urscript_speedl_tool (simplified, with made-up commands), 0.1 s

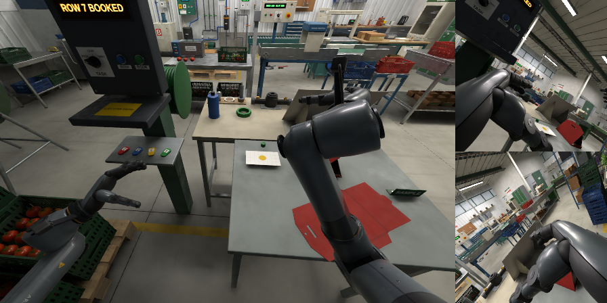R 250 176 402, -13 31 94, 99 -5 15, 96, tips 17 -13 122, 29 106 123, 6 107 125, -18 107 121. L -259 387 296, 98 12 18, 11 41 -90, 96, tips 17 13 122, 29 -106 124, 6 -107 125, -18 -107 121. Base. Camera 1395, 0 67 75, 100 0 0

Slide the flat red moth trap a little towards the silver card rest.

right: speedl(in_tool([0.000, 0.000, 0.000, 0.00, 0.00, 0.00]), a=5)
right: rq_move(0)
right: set_thumb([0.000, 0.000, 0.000])
right: set_index([0.000, 0.000, 0.000])
right: set_middle([0.000, 0.000, 0.000])
right: set_ring([0.000, 0.000, 0.000])
left: speedl(in_tool([0.000, 0.000, 0.000, 0.00, 0.00, 0.00]), a=5)
left: rq_move(0)
left: set_thumb([0.000, 0.000, 0.000])
left: set_index([0.000, 0.000, 0.000])
left: set_middle([0.000, 0.000, 0.000])
left: set_ring([0.000, 0.000, 0.000])
set_base([0.033, -0.001, -0.52])
